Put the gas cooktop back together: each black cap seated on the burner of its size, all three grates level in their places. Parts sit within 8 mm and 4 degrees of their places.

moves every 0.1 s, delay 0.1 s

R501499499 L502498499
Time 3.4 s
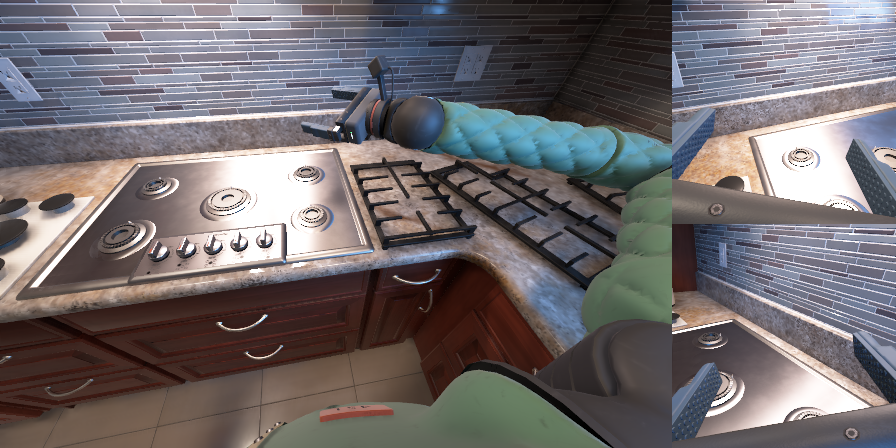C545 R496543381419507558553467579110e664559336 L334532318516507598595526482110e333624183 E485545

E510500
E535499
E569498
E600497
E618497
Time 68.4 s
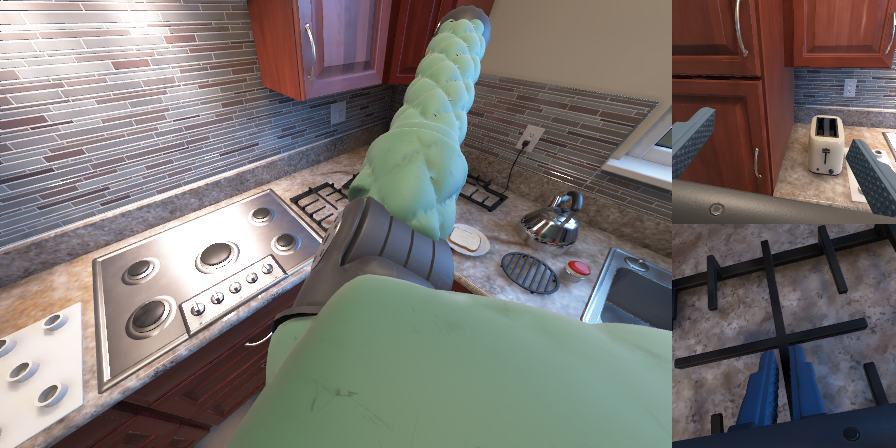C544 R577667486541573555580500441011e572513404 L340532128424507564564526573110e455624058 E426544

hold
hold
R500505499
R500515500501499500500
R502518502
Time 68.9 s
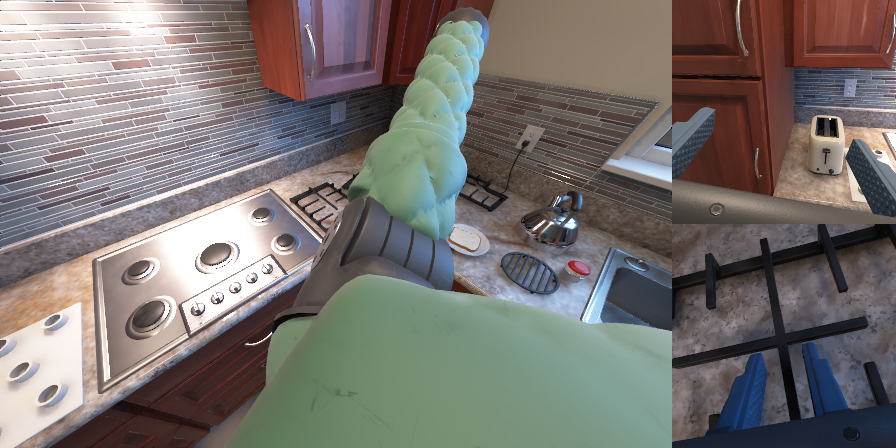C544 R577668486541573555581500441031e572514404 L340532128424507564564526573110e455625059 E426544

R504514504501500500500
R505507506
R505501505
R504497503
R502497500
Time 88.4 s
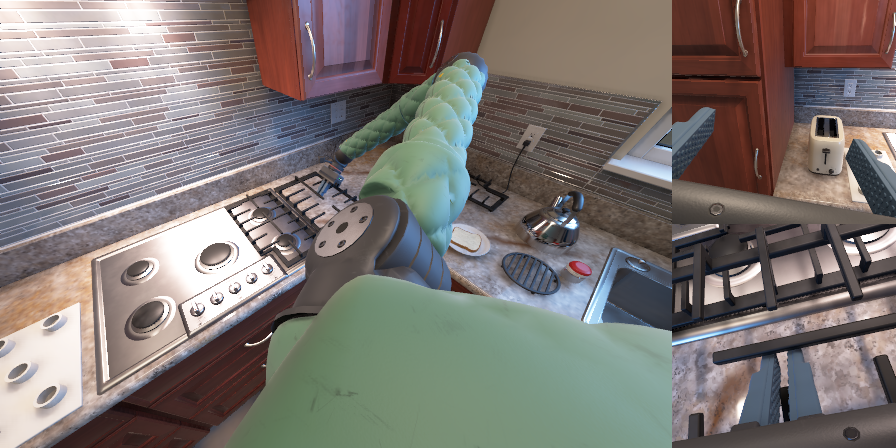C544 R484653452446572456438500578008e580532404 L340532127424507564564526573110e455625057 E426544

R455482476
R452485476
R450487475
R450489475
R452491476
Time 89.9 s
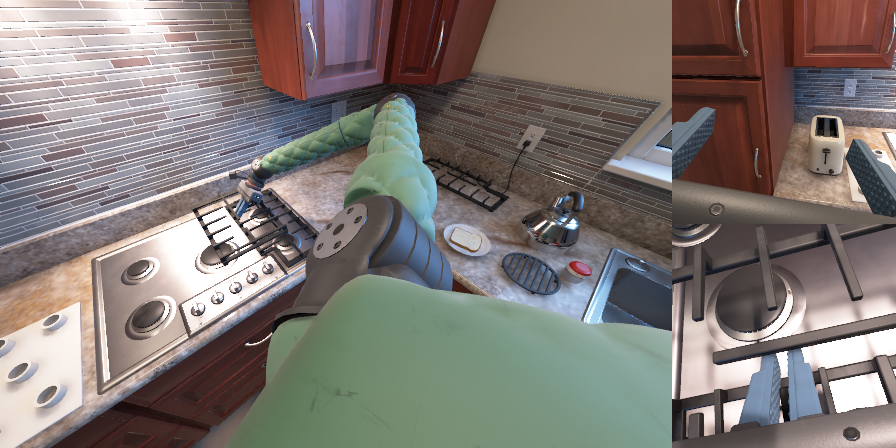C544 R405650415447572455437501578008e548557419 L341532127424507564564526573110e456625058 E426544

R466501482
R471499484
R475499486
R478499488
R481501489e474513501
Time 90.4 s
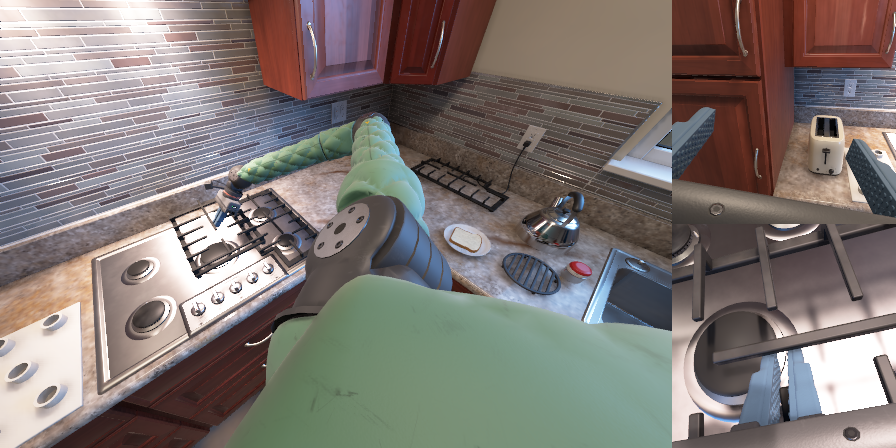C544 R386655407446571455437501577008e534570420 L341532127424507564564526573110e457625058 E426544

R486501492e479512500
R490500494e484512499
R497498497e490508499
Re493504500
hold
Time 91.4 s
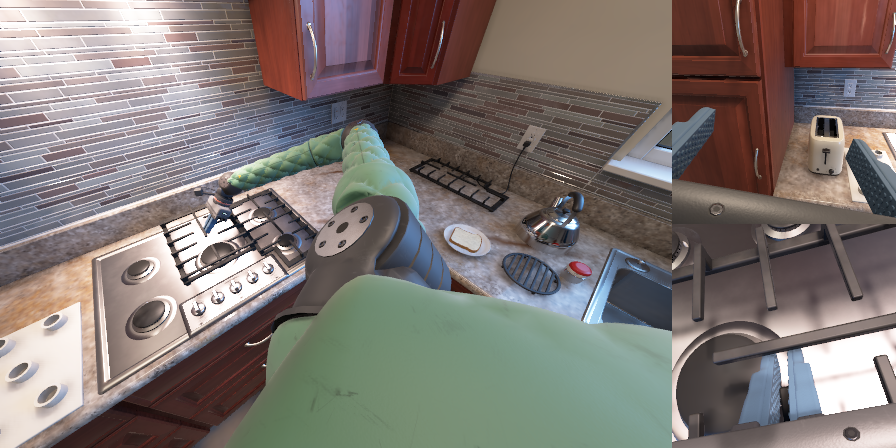C544 R378659403446571455436501577008e526574420 L341532127424507564564526573110e457625058 E426544

R502511499
R502510500
R502510499
R502509498
R502509498
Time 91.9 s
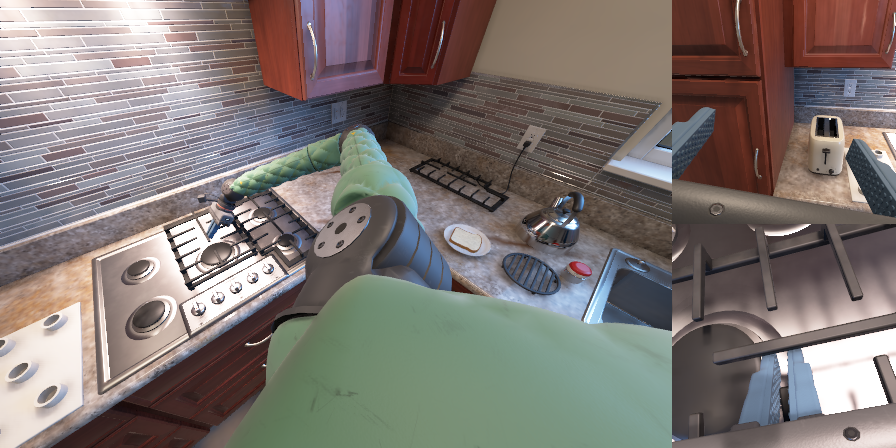C544 R378667403446571455437501577008e525578420 L341532127424507564564526573110e457625058 E426544

R502506499
R502504500
R502501500
R502501500
hold
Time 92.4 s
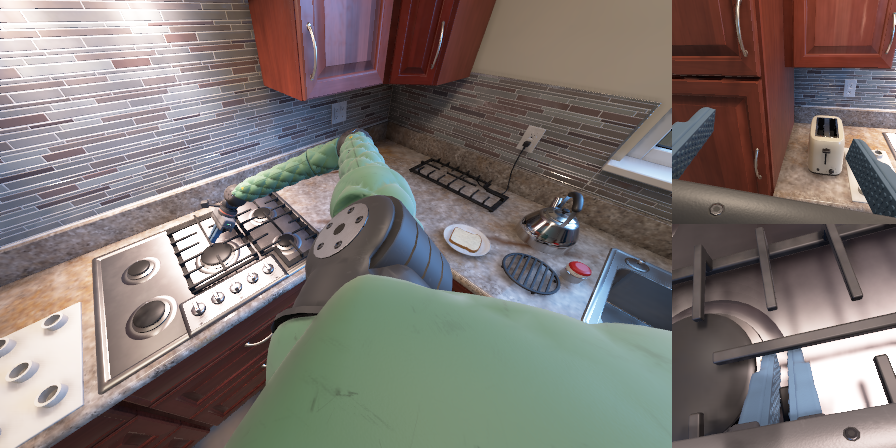C544 R378672403446571455436500577008e523580420 L341532127424507564564526573110e457625058 E426544

hold
hold
R502495501498500501500
hold
hold
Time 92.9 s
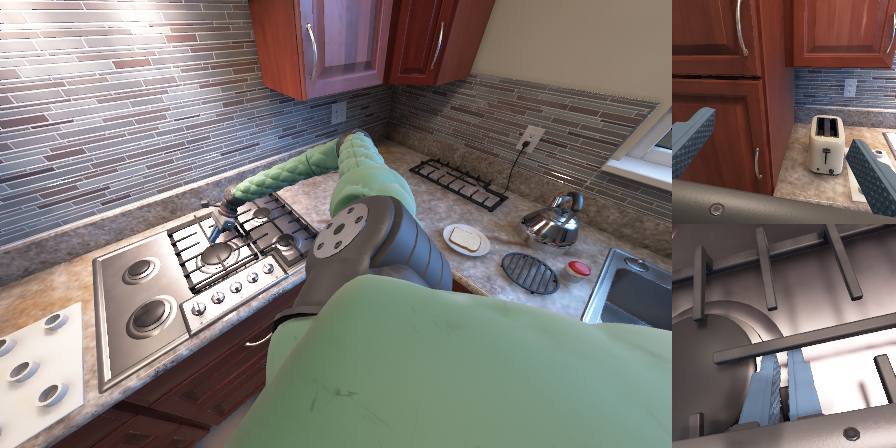C544 R378672404446571455436501577008e522581420 L341532127424507564564526573110e456625058 E426544

hold
R503493500
hold
hold
hold
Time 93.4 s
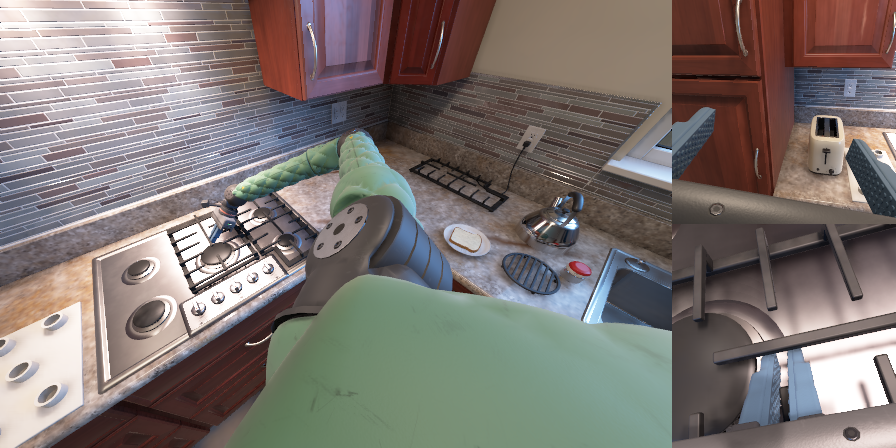C544 R378672403446571454436501577008e523580420 L341532127424507564564526573110e457625058 E426544

hold
hold
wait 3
R501498498500500500514
hold
hold
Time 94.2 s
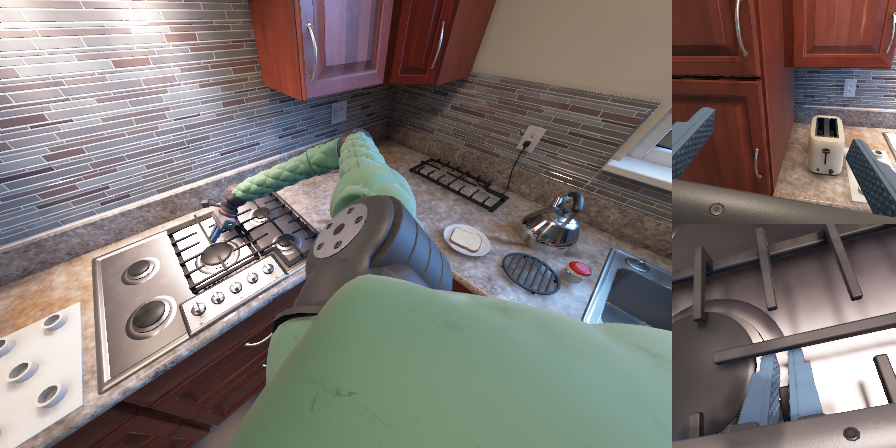C544 R378672404446571455436500577019e523580420 L341532127424507564564526573110e457625058 E426544

R501498497
R503499499500500499500
R507501503
R510497506
R508483505
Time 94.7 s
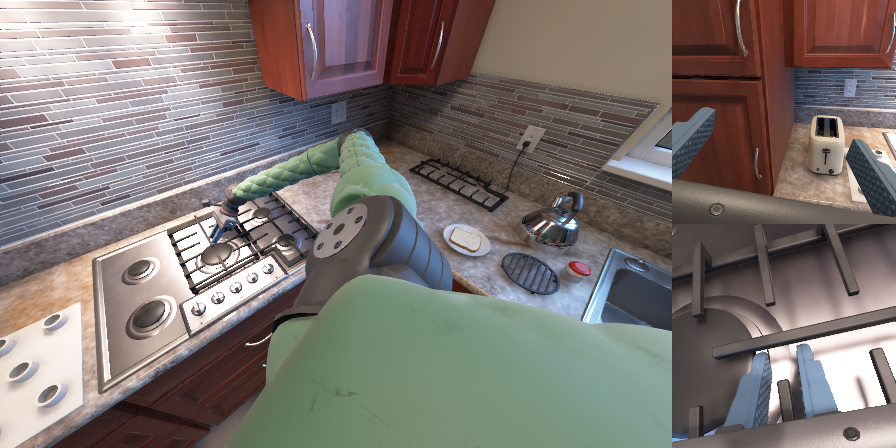C544 R380672405446571455436501577022e523580420 L341532127424507564564526573110e457625058 E426544

R507469500500501500510
R512464493500500501500
R520462485499500502533
R527462475498500503500
R532461469497500503526
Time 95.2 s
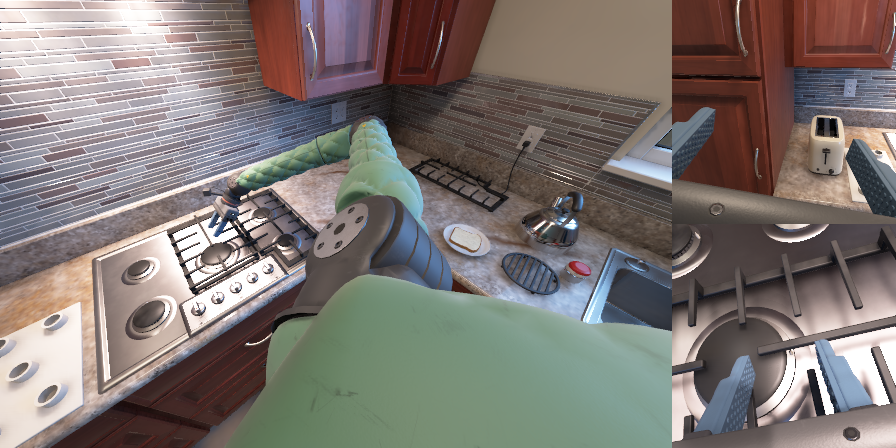C544 R387656401445570455437500578055e532571421 L341532127424507564564526573110e456625058 E426544

R533462468497500504500
R533463469497499504524
R533463469497499504500
R529467472497500503512
R521475479497500502500
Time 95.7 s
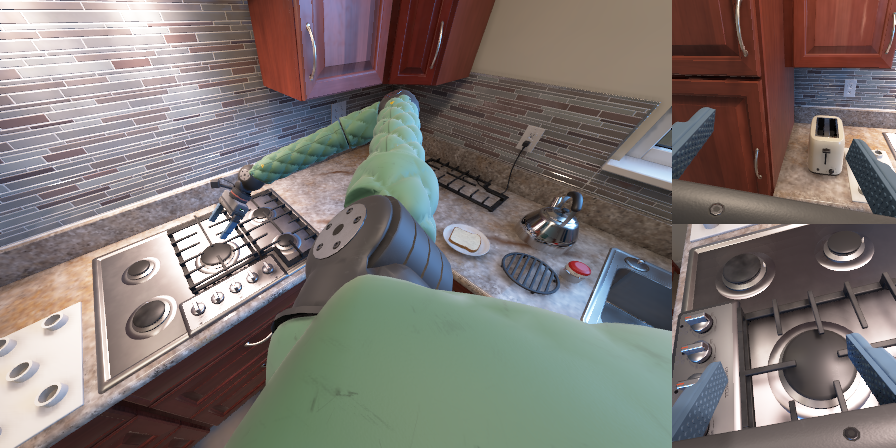C544 R403637385440564452437500578109e551554419 L341532128424507564564526573110e456625058 E426544

R514484486498499502500
R506493494
hold
hold
hold
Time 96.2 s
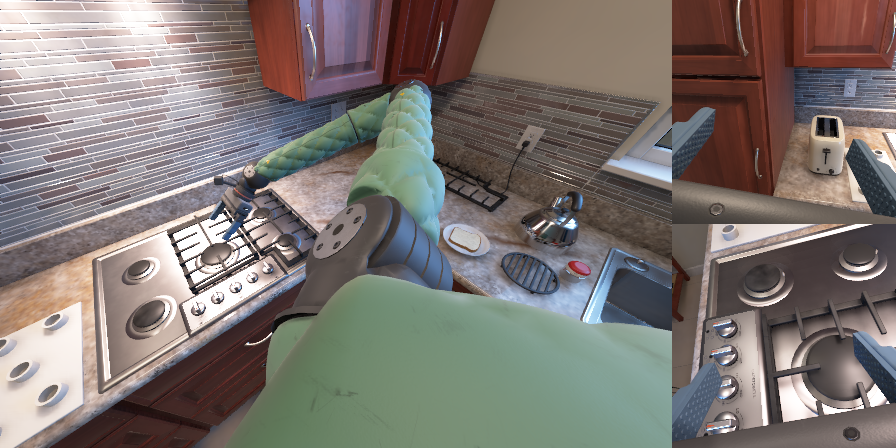C544 R408632381439562450437500577110e557548417 L340532128424507564564526573110e456625058 E426544

R502498499
hold
R503498499
hold
hold
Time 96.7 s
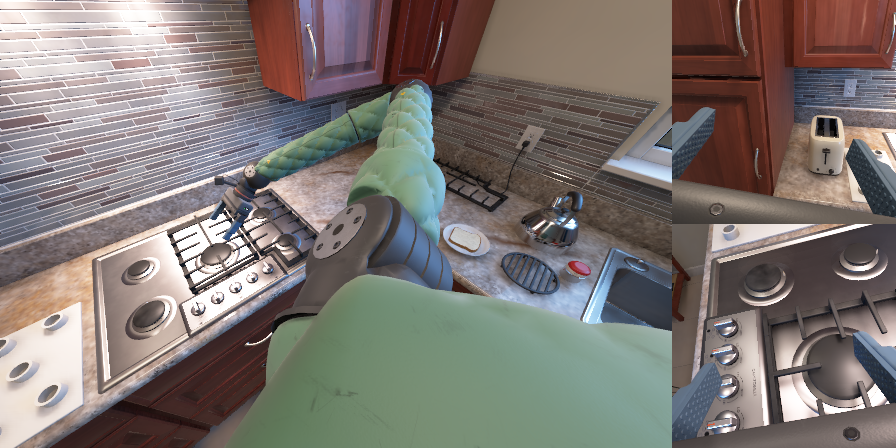C544 R408632381439562450437500577110e557547417 L341532128424507564564526573110e456625058 E426544

hold
B500499497
R501498500 B502496488
B504491474
B506486461
B507481449
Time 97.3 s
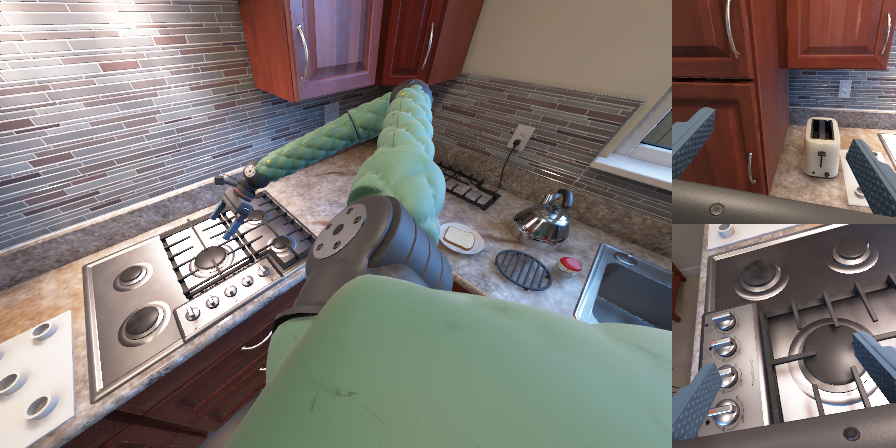C543 R408631381439562450437500577110e557547418 L340533128424507564564525573110e456625060 E426544

B509477437
B510475430
B510474428
B510474427
B509475428
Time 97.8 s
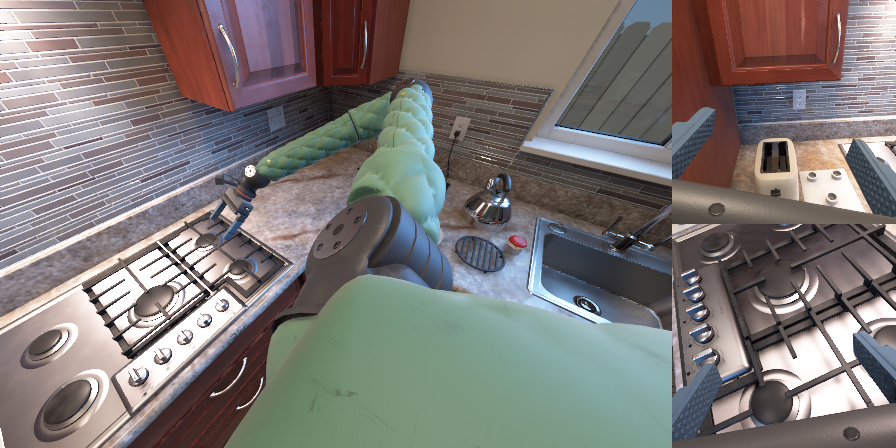C544 R408632381439562450437500577110e558547416 L341532128424507564564526573110e456625058 E426544

B509476434
B508479444
B506485456
B504489469
B502494484
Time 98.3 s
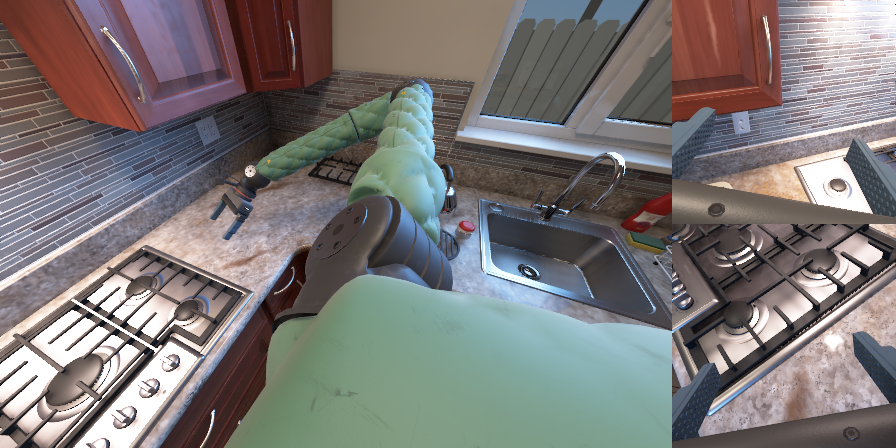C544 R408632380439561450437500577110e558547415 L341532127424507564564526573110e456625057 E426544

hold
hold
hold
hold
hold
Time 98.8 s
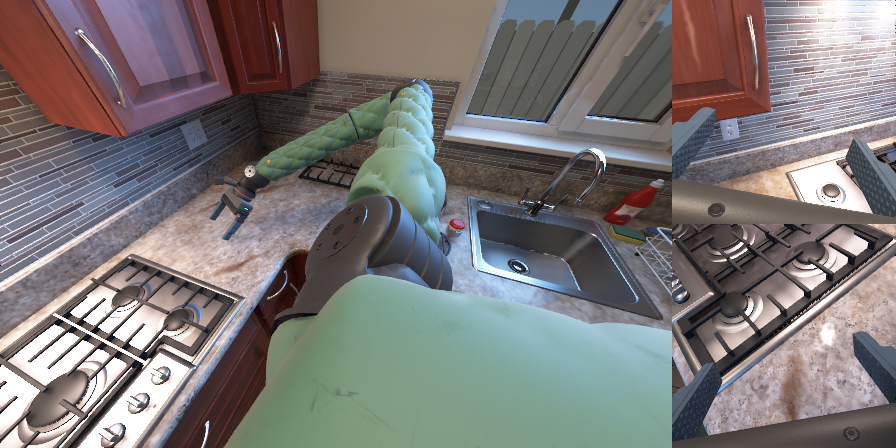C544 R408631381439562450437500577110e557547417 L340532127424507564563525573110e456625059 E426544

hold
hold
hold
hold
hold
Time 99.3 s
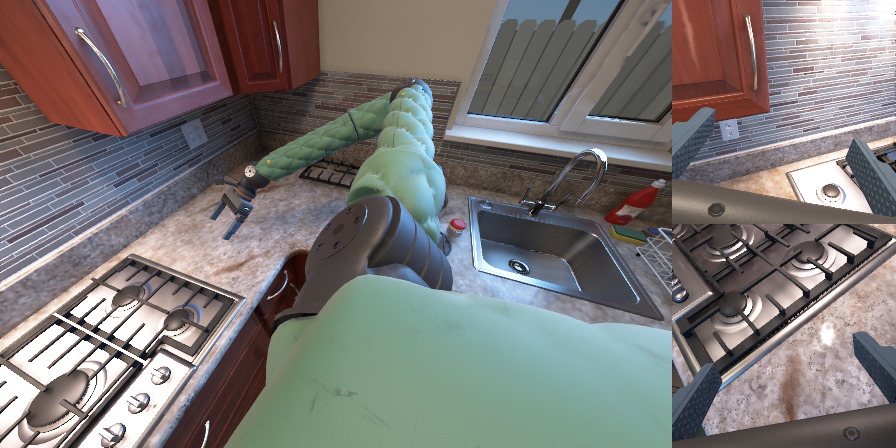C544 R408632381439562450437500577110e557547416 L341532128424507564564526573110e456625058 E426544

E511500
E536500
E570500
E602500
E622500
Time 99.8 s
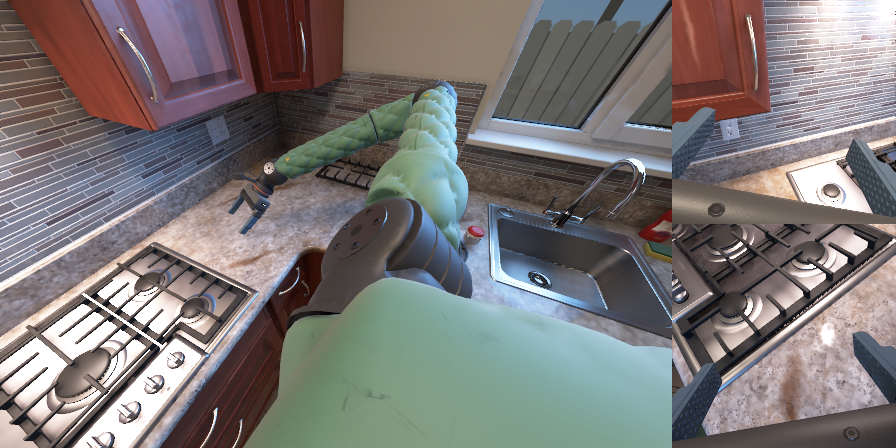C544 R428632391433562458447500585110e580547409 L329532148432507573572526565110e435625065 E433544

E626500
E615500
E587500
E551500
hold
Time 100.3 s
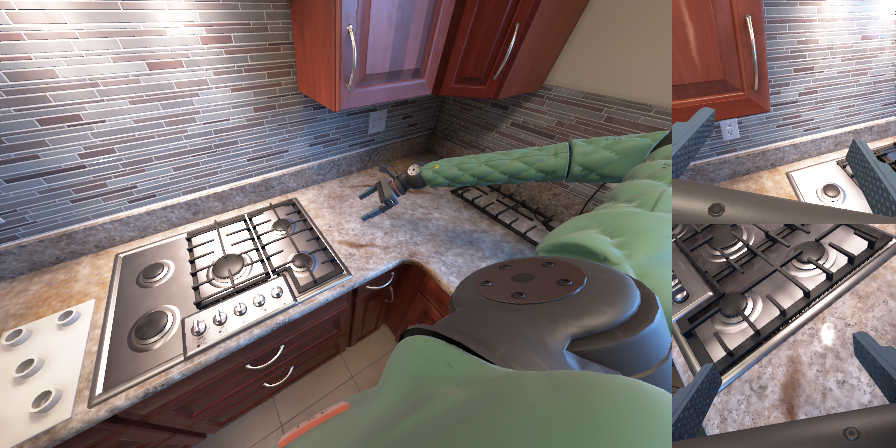C544 R535631405421562504505500600110e670547332 L315532263487507599596526511110e354625135 E468544

hold
hold
hold
hold
hold
R507500510500501500477
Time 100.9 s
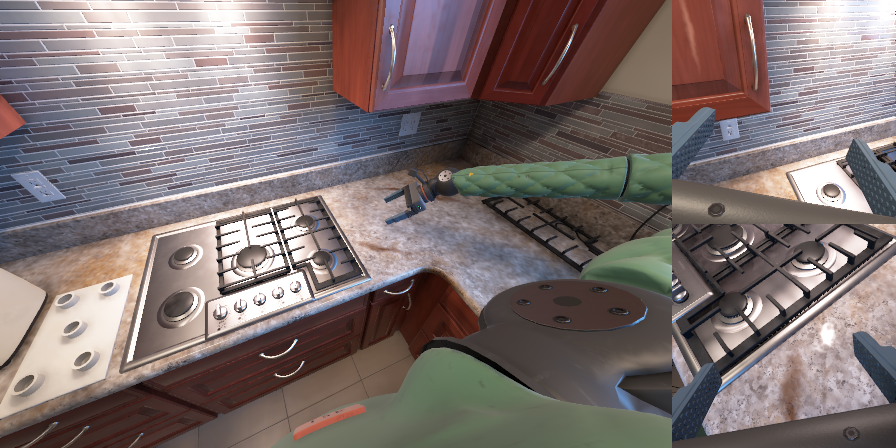C544 R550631402422562510513500599110e678547318 L319532279495507600597526503110e347625147 E473544

R515501523500503500460
R525503534500504500460
R534504539500506500460
R541506536500507499460
R546506529500508499471
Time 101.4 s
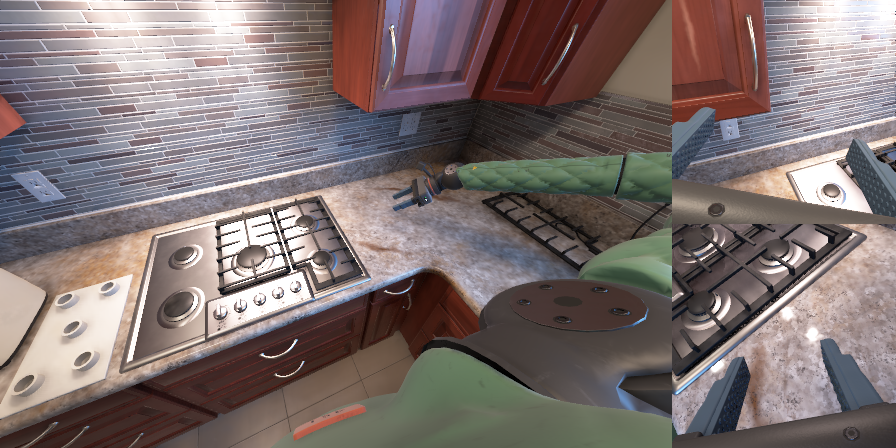C544 R562634417423562516520500598050e677548319 L319532279495507600597526503110e347625147 E473544

R551506521501509500500
R553507514501509500500
R555507511500509499500
R556507510500509499500
R556508510500510499500
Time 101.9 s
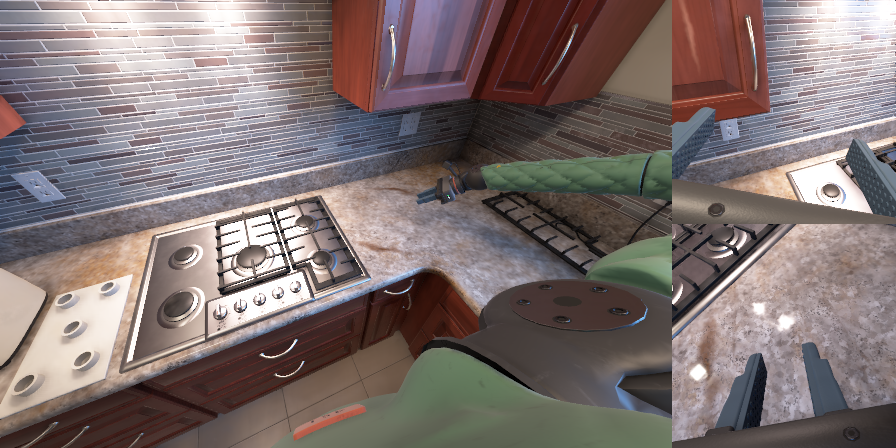C544 R590638427427562528536500593031e679544314 L319532278495507600597526503110e347625147 E473544

R555508509500510499500
R556507509500509499500e504499490
R554506508500509500500
R555506507500509499500
R555507505500509499500
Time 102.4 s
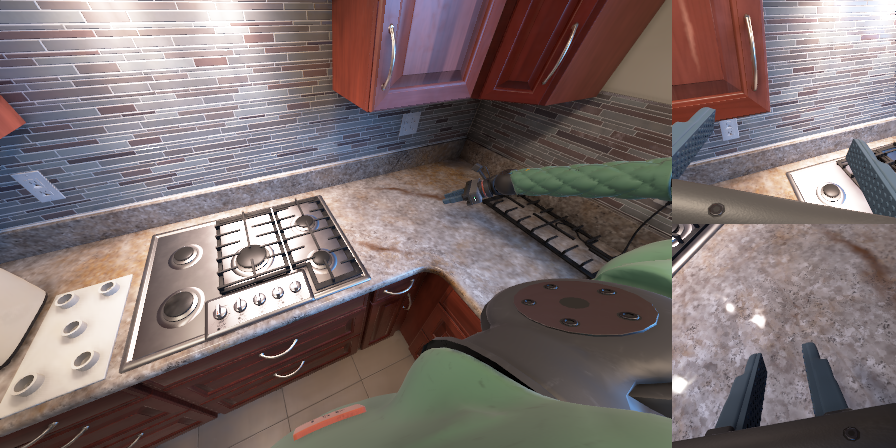C544 R620643433433563540551500586031e681541307 L319532279495507600597526503110e346625147 E473544

R556506505500510499500
R556505505500510499500
R556505503500509499500
R557506502500509500500
R557505501500510500500
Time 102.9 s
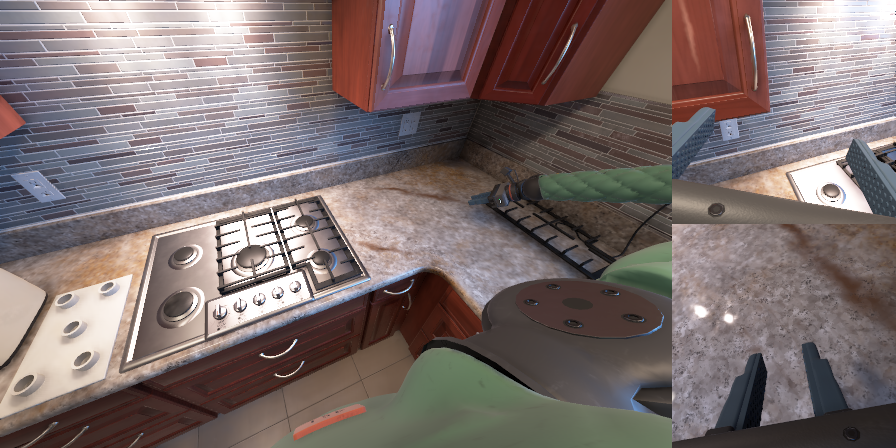C544 R650647435441564550565500576031e682540304 L318532279495507600597526503110e346625147 E473544

R555504500500510499500
R556503499500509499500
R557503499500509499500
R555503498500509499500
R555504497500510499500
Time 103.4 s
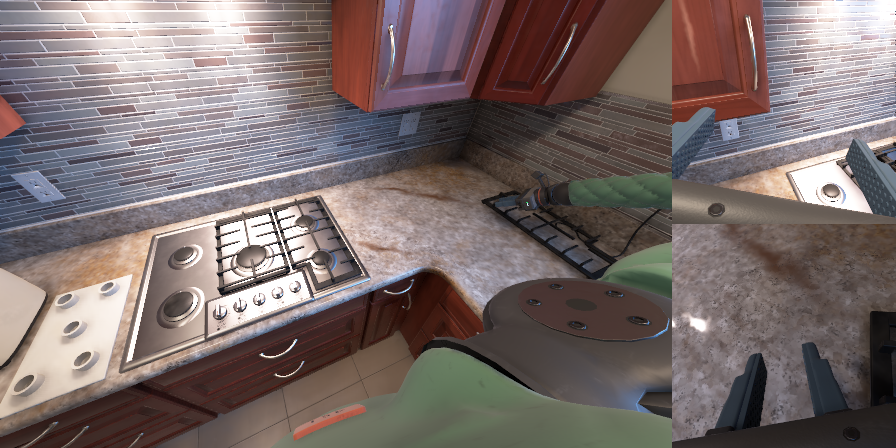C544 R681650436451564559577500564031e683541303 L318532279495507600597526503110e346625147 E473544

R557504497500510499500
R558503497500510500500
R557504495499509500500
R555506490499509499500
R553508483500509499500
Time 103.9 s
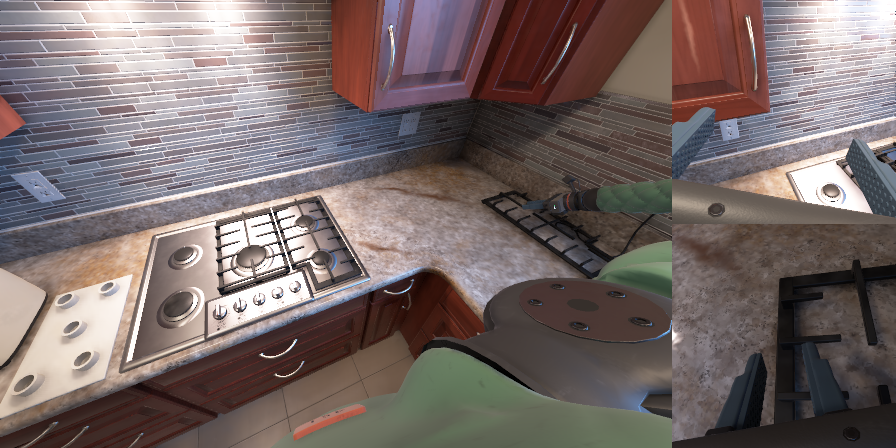C544 R711653434462565565587501550031e682545306 L318532279495507600597526503110e346625147 E473544

R548509476500508499500
R544511469500507499500e501508497
R536511466500506499500
R526509471500505500500
R517506478500503500500
